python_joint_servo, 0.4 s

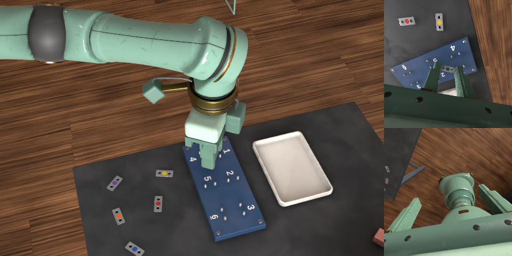R joints 128 7 -89 90 -100 114 -133, 410 35 275, 0 0 -100, 0 -100 0, 110. L joints 51 55 -22 81 110 -137 65, 507 496 47, 1 0 -100, -16 99 0, 28. Torso joints 278. Camera 725 44 695, -32 57 -76, 88 48 -1
right.servo_j([2.233, 0.115, -1.560, 1.579, -1.744, 1.997, -2.321])
right.gripper.move(0.110)
left.servo_j([0.886, 0.964, -0.376, 1.408, 1.926, -2.383, 1.139])
left.gripper.move(0.028)
torso.move(0.278)

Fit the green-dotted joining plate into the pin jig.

left.servo_j([0.898, 0.927, -0.374, 1.416, 1.922, -2.421, 0.889])
left.gripper.move(0.023)
